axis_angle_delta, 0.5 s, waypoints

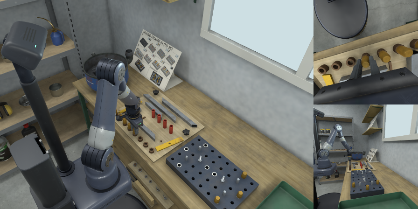R 363 171 49, 0 0 -100, -1 100 0, 23. Base. Camera -157 -660 1169, 46 56 -68, 78 -63 1

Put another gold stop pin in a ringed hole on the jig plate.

position: 0.4 -1.1 4.5; rotation: 0.81 -0.58 -0.09 0.1; gripper: 0.0
base: 0.0 0.0 0.0
